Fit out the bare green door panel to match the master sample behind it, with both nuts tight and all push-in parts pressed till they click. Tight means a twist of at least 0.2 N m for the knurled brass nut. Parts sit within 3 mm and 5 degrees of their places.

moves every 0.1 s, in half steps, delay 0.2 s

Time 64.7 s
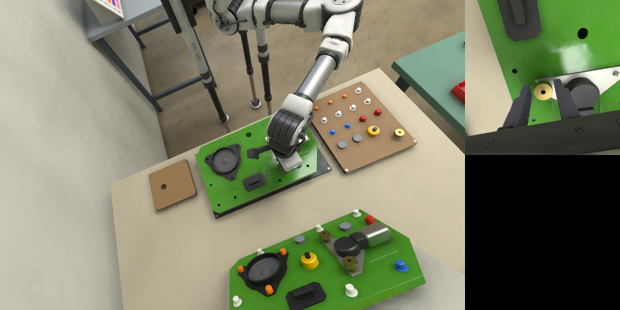C565 R508665309500600500442500582034e552604388

R498500501500392500500
R501500502502392499500
R500500500502392499500
R500500500500392500500
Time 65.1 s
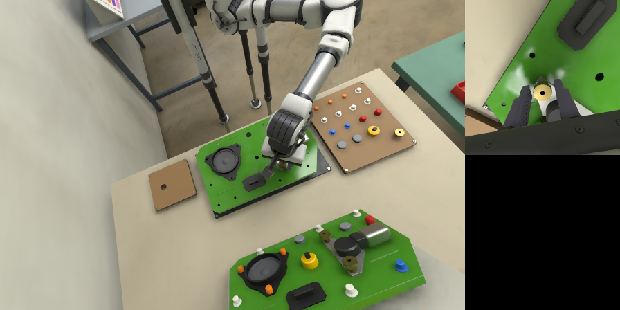C565 R508665309500600500401500514034e551600388

R500500500500390500500e498490501
R500500500500390500500
R500500500502392499500
R500500500502392499500
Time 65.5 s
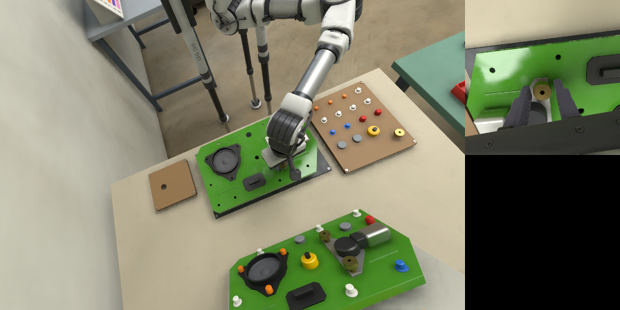C565 R508665309500600500416500446034e551598389

R500500500500392500500
R500500500500392500500
R500500500502390499500
R500500500502390499500
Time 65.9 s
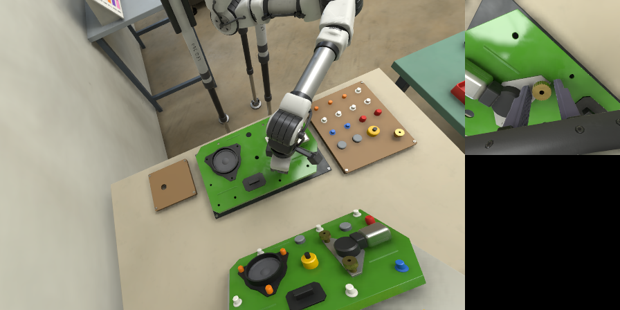C565 R508665309500600500492500400034e549592389

R500500500500398500466
R501500502500434500500
R500500500501470502500e500502500
hold
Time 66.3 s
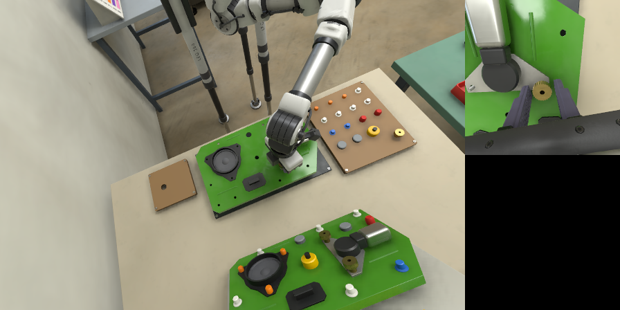C565 R508665309500600500563500422034e547587389

R500500500500498500500
hold
hold
hold
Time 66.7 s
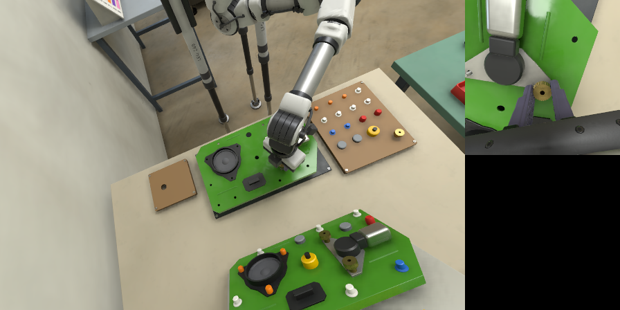C565 R508665309500600500569501427024e547588389

hold
R500498500500546500500
R500498500500592500500
R500498500498608501500
R500498500498608501500
R500498500498610501500
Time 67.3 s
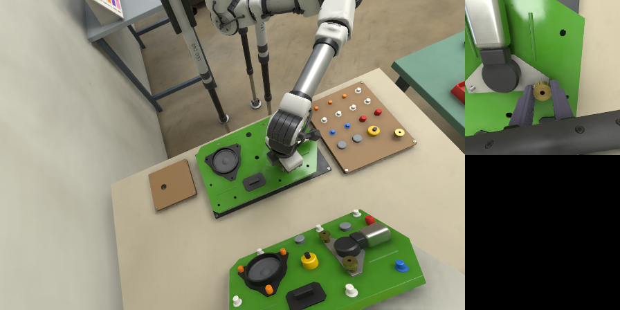C565 R508666309500600501531501405024e548591389

R500498500498610501500
R500498500498610501500
R499498498498610501500
R499498498497608502500
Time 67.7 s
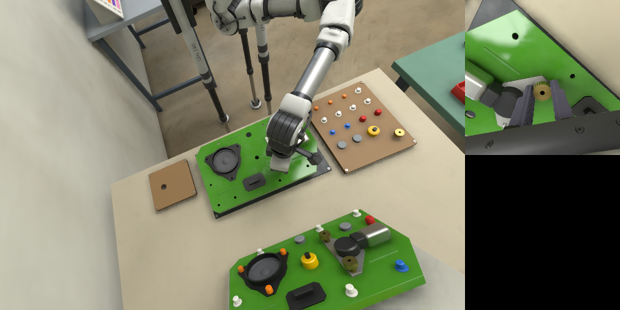C565 R508666309500600501461501408024e549595388

R499498498498608504500
R499498498499610503500
R499498498498610501500
R499498498498610501500
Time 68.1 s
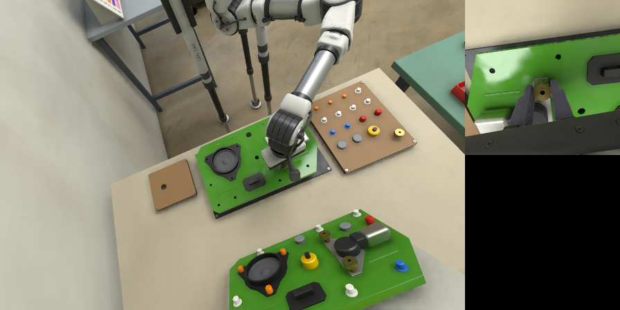C565 R508666309500600501406500465024e551599388

R499498498498610501500
R499498498498610504500
R499498498499610503500
R499498498498610501500
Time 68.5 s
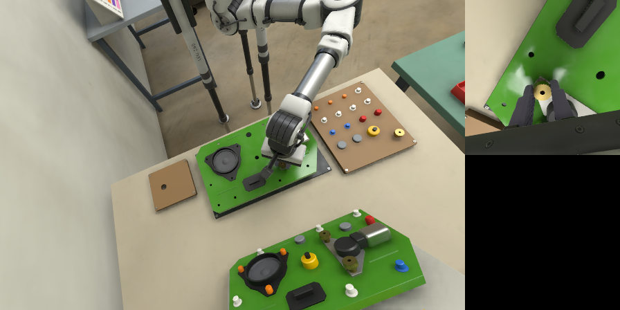C565 R508666310501600501416500554024e551603388

R499498498498608501500
R499498498498608501500
R499498498498610501500
R499498498498610501500
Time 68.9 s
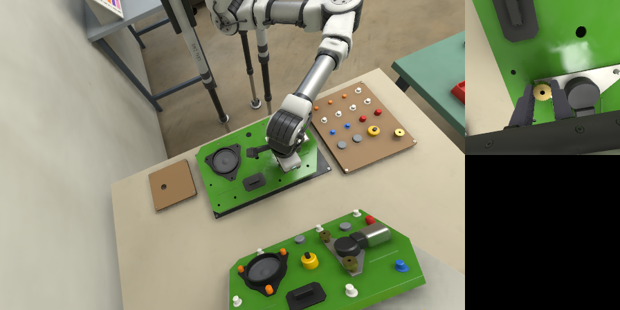C565 R508666309500600501482499598024e552606388

R499498498498610501500
R499498498498610501500
R499498498498610501500
R499498498498610501500
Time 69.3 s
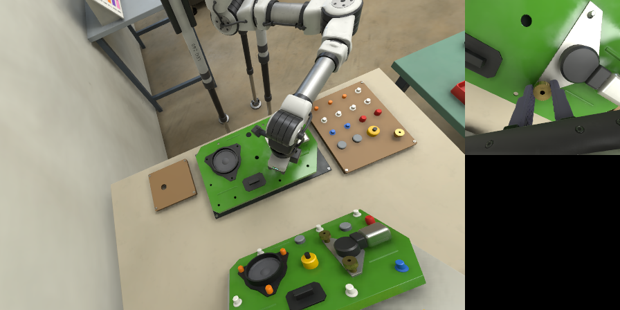C565 R508666309500600501560499580024e552608388

R499498498498610501500
R499498498499610503500
R499498498499602503510
R499498498498564501500
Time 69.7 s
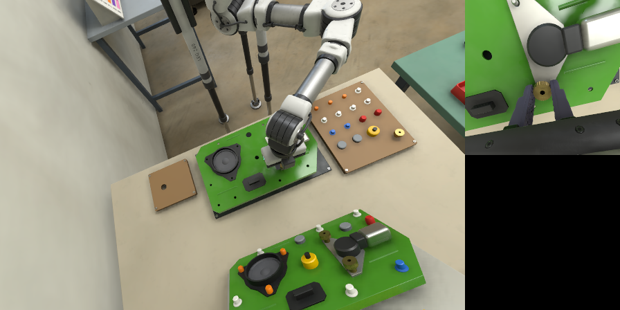C565 R508666309500600501598499520024e552609388

hold
hold
hold
hold
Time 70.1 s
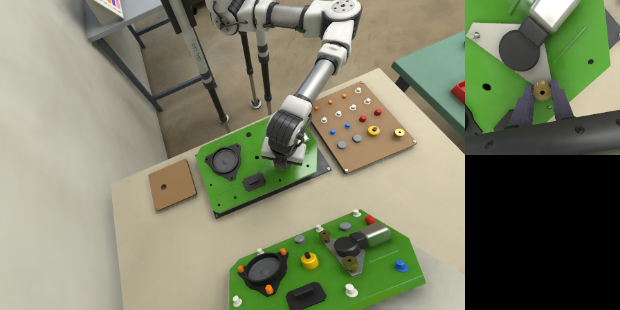C565 R508666309500600500596500471034e552610388

R501500502500492500500
R501500502500456500500
R500500500500414500500
R500500500501394502500e500500500
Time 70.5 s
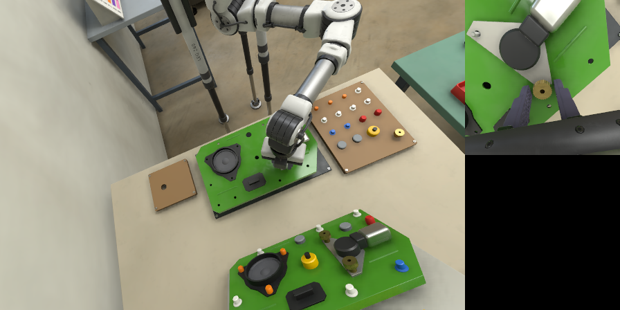C565 R508666309500600500598500478034e552610388

R500500500501392502500
R500500500502392499500
R500500500502392499500
R500500500500392500500
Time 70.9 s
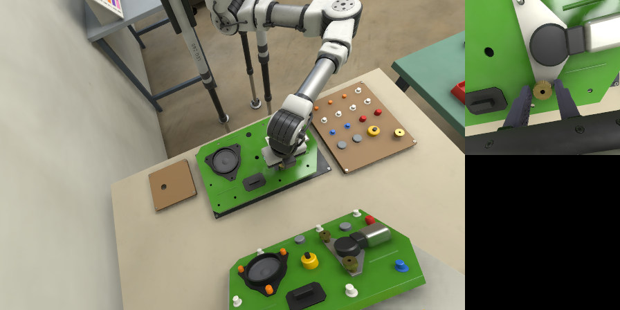C565 R508666309499600500590501543034e552610388

R500500500500390500500
R500500500503390501500
R500500500501392502500
R500500500500392500500e500498500
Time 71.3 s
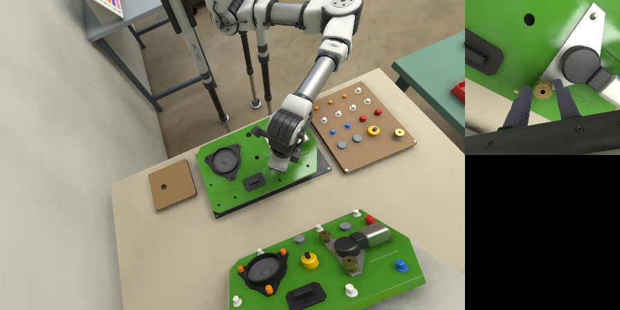C565 R508666309500600500520500598034e552606388

R498500501502392499500
R498500501502392499500
R500500500500392500500
R502500499500390500500
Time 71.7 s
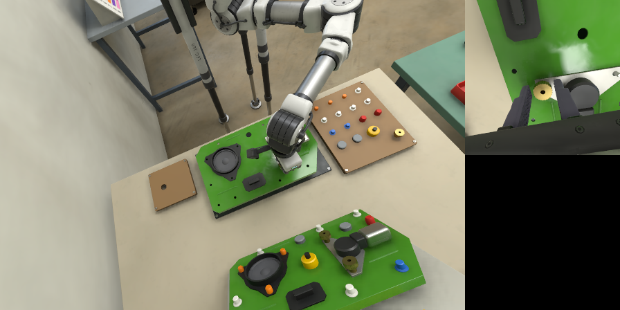C565 R508666309500600501442499582034e552605388

R500500500500390500500
R500500500502392499500
R500500500502392499500
R500500500500392500500
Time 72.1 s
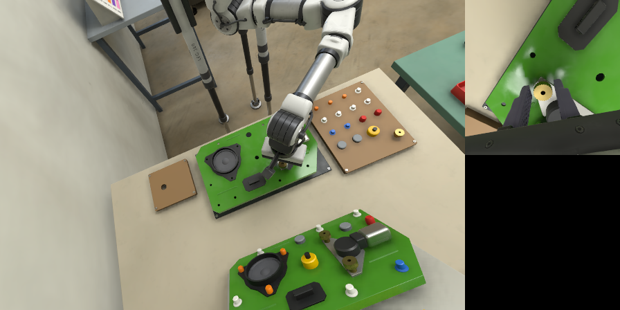C565 R508666309500600500401500514034e551601388

R500500500500392500500
R501500502502390499500
R500500500502390499500e496490498
R500500500500392500500
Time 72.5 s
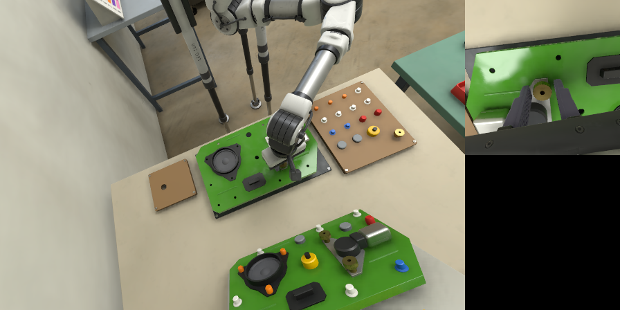C565 R508666309500600500416500446034e551598389

R500500500500392500500
R500500500502392499500
R500500500502392499500
R500500500500392500500
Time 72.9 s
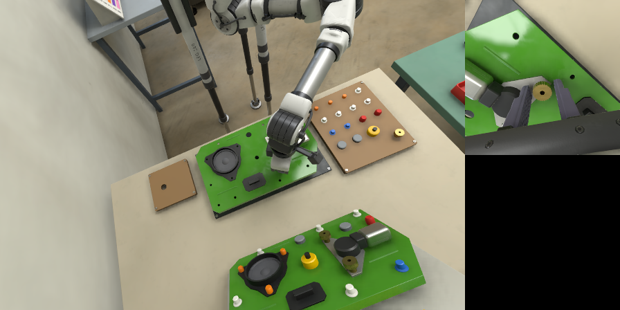C565 R508666309500600500482500402034e550595389

R500500500500398500466
R500500500500432500500
R500500500500470500500
R500500500501490502500
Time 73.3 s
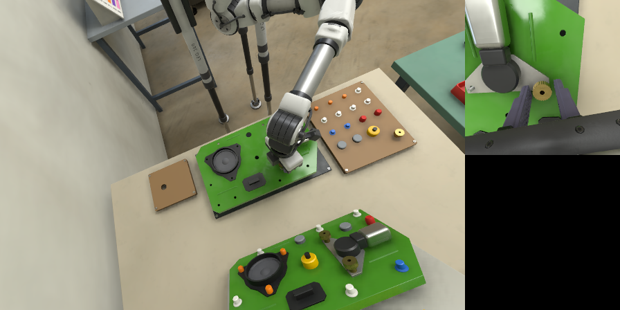C565 R508666309500600500563500422034e548589389

hold
hold
hold
hold
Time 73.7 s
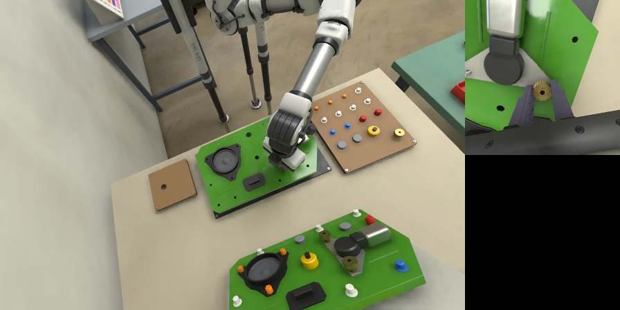C565 R508666309499600500569500428024e548589389

R500500500500542500500
R500500500500584500500
R500500500500600500500
R500500500498600501500
R500500500498600501500
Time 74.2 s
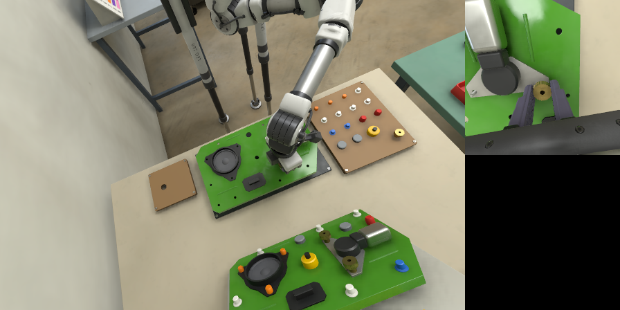C565 R508666309500600501535501406024e548591389

R500500500498600501500
R500498500498600501500
R500498500498602501500
R499498498498602501500
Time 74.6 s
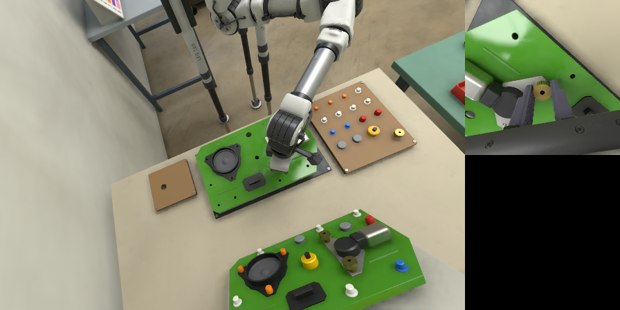C565 R508666309500600501453501412024e550596388

R499498498497600502500
R499498498497600502500
R499498498498600501500
R499498498498600501500
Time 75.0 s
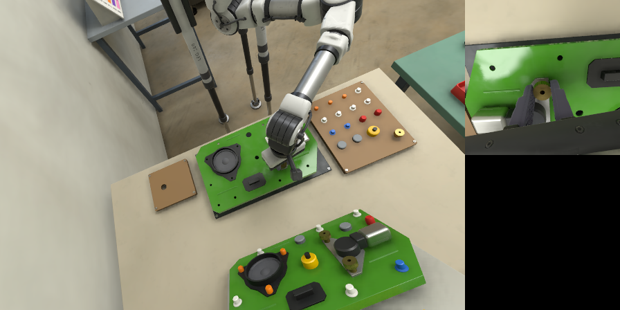C565 R508666309500600501409500459024e550598388

R499498498499600503500
R499498498499600503500
R499498498499600503500
R499498498499602503500
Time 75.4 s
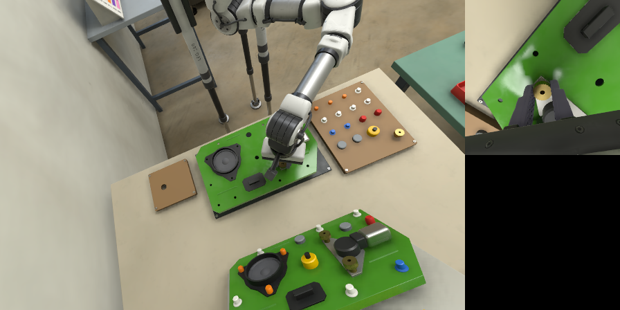C565 R508666310500600501405500532024e551602388

R499498498499602503500
R499498498498600501500
R499498498498596501500
R499498498498580501500
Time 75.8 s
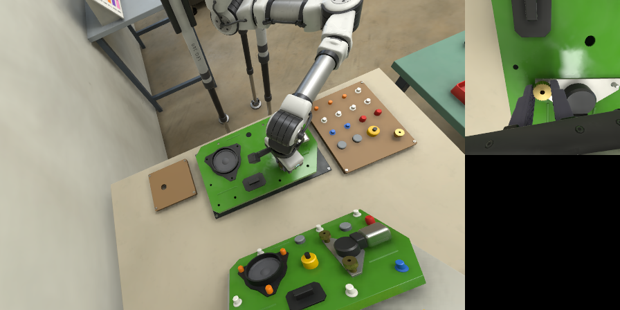C565 R508666310500600501454500589024e552604388

R499498498498564501500
R499498498498556501500
R499498498498552501500
R499498498498552501500
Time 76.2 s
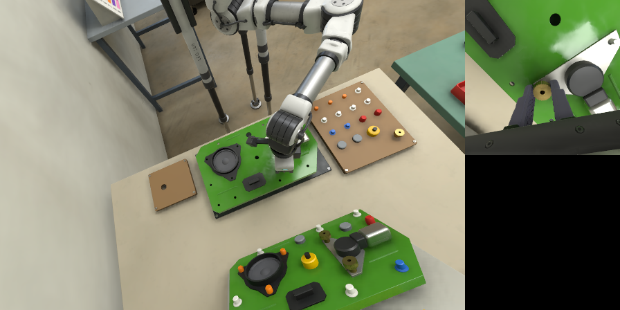C565 R508666309500600501514499599024e552606388

R499498498498554501500
R499498498498554501500
R499498498498552501500
R500500500500490500500
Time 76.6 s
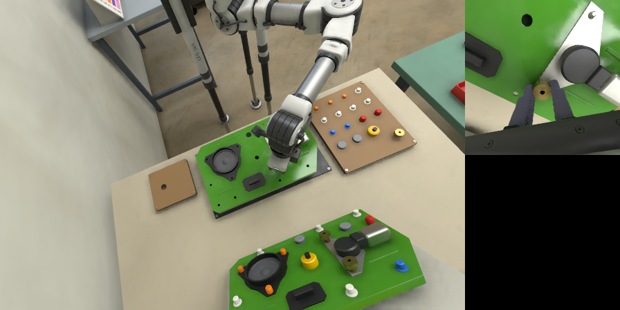C565 R508666309500600501550499586024e552608388

hold
hold
hold
hold
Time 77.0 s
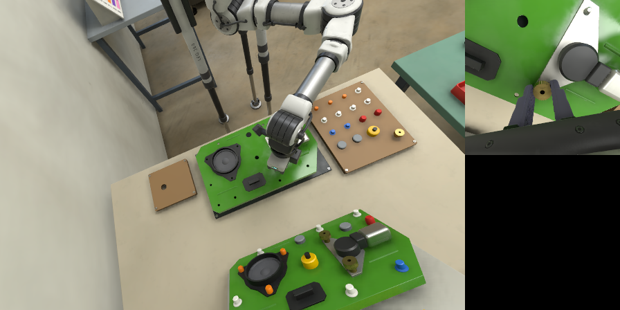C565 R508666309500600500547500588024e552607388

R500500500500508500500
R500500500500518500500
R500500500500524500500
R500500500500524500500
R500500500500516500500
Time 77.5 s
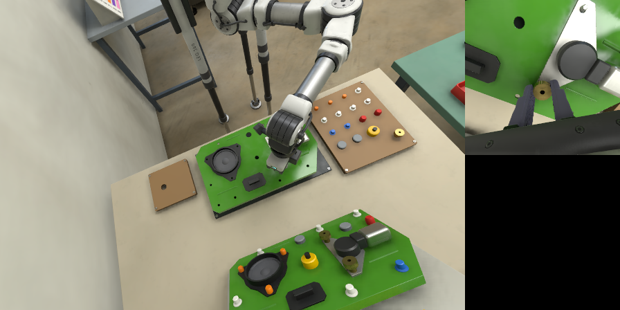C565 R508666309500600500554500584025e552607388

hold
hold
R500500500500504500510
hold
R498500501500502500500
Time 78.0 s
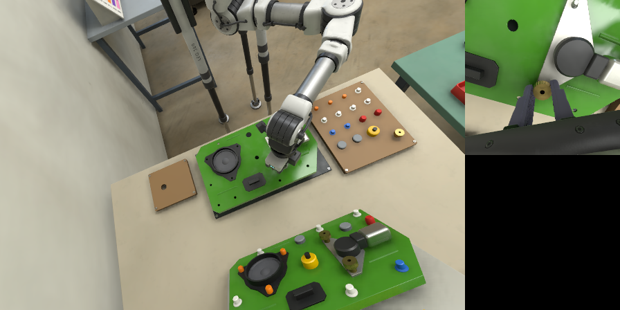C565 R508666309500600500561500580025e552608388

hold
R500496500500502500505
R502482499
R506464501500498500500
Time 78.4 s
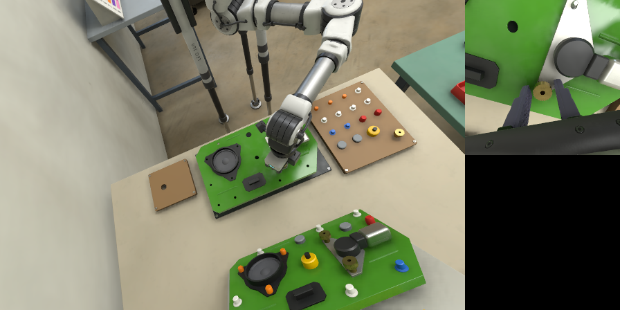C565 R508666309500600500561500579039e552608388

R526450507500484500500
R551446512500472500500
R578458521500466500500
R593476526500464500500
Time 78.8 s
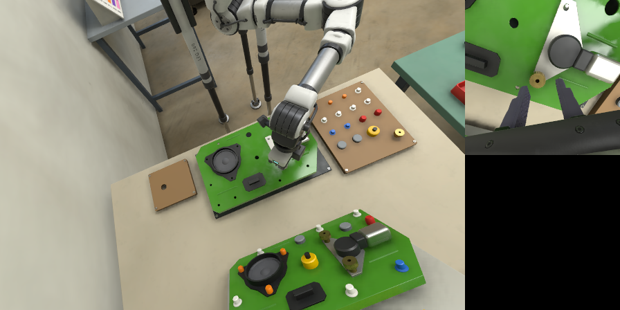C565 R514656311500600500552500585040e553603392

R603490527500464500500
R604498528500464500500
R604504528500464500500
R603506527502466499500
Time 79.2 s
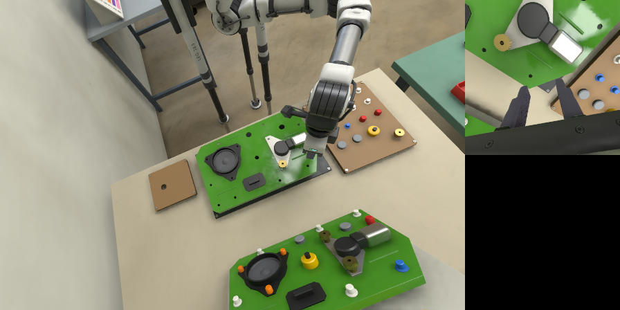C565 R535653317500600500528500596040e558601404

R603508527502466499500
R603512527500464500500
R603516527500464500500
R603518527499464498500
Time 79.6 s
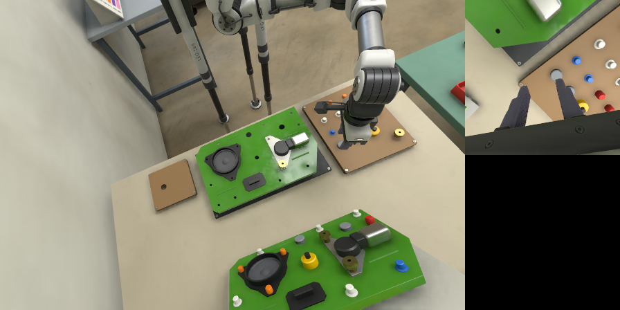C565 R555654322500600501505499600040e561602410

R601520528499464498500
R601522528500466500500
R600524526500466500500
R594528525499464498500
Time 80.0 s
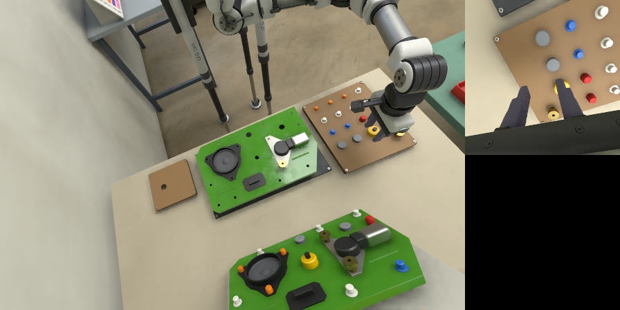C565 R580659328499600500475499597040e563605417

R580530520499464498500
R560530516502466499500
R539526508502472499500
R519520504499478498500
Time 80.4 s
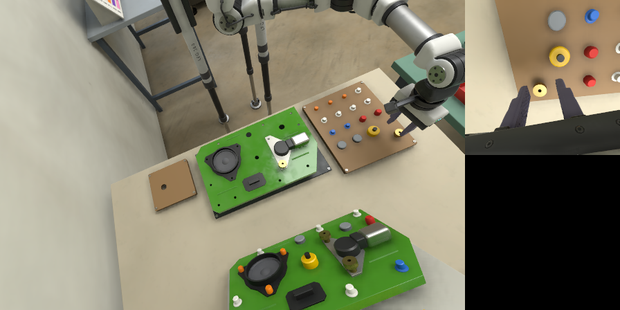C565 R597665333499600501450499587040e563608416

R508512502499488498500
hold
hold
R498500501500500500500
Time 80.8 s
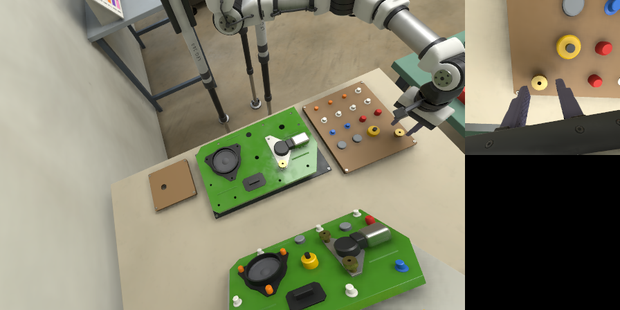C565 R600668334500600500441500581040e563610416

R500502500
R501516494
R501532490
R500532493
R501522497500500500460
